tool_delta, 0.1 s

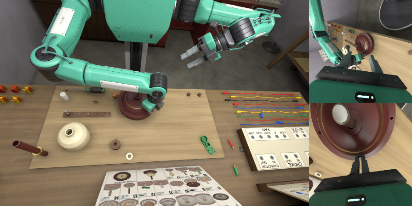R 75 625 319, 0 100 0, 66 0 75, 7. L 201 406 454, -71 70 -7, 70 71 5, 56. Base. Camera 694, 13 86 50, 99 -15 0

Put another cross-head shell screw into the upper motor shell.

R500500498500500500493 L500500500 B500500500
